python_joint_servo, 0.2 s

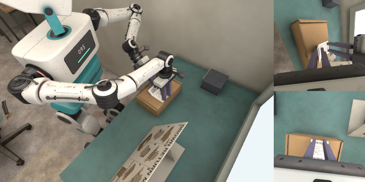R joints 90 -9 -98 56 -93 83 89, 527 78 89, 13 -5 -99, -38 -92 0, 30. L joints 62 61 -86 140 23 -62 158, 444 132 101, 67 -31 -68, 63 -26 73, 13. Torso joints 336. Base. Camera 590 -420 826, -25 53 -81, 94 34 -7
right.servo_j([1.572, -0.163, -1.711, 0.984, -1.629, 1.452, 1.551])
right.gripper.move(0.030)
left.servo_j([1.076, 1.067, -1.509, 2.440, 0.395, -1.079, 2.754])
left.gripper.move(0.013)
torso.move(0.336)
base.move(0.000, 0.000, 0.000)

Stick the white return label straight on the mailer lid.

right.servo_j([1.561, -0.167, -1.719, 0.974, -1.634, 1.443, 1.547])
left.servo_j([1.079, 1.069, -1.508, 2.441, 0.403, -1.079, 2.751])
